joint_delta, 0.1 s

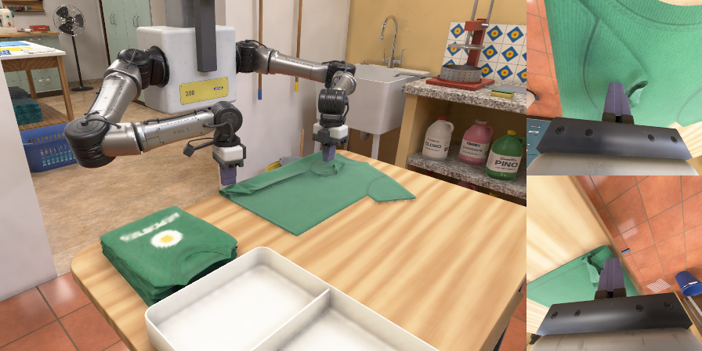R joints 64 47 -69 116 74 -98 173, 466 -208 36, 3 0 -100, -95 31 -3, 0. L joints 81 32 -88 96 81 -87 -21, 547 131 37, 3 0 -100, 100 9 3, 0. Torso joints 239. Base. Camera 1205 -800 482, -65 64 -42, 69 72 1

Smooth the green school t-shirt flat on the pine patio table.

R490500494493479517488501 L491501495502479515499501
